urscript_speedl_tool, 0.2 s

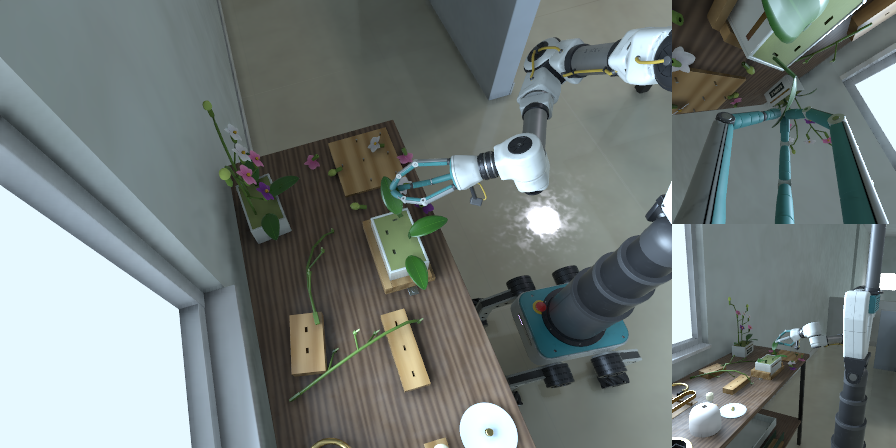R 50 901 565, -90 43 6, -41 -78 -47, 4, tips 0 -12 199, 7 4 199, -3 4 199. Base. Camera 1079, -9 88 47, 99 10 0

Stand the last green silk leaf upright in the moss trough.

speedl(in_tool([0.004, -0.007, 0.028, 0.00, 0.00, 0.00]), a=5)
rq_move(255)
set_thumb([0.000, 0.000, 0.000])
set_index([0.000, 0.000, 0.000])
set_middle([0.000, 0.000, 0.000])
set_base([0.000, 0.000, 0.00])
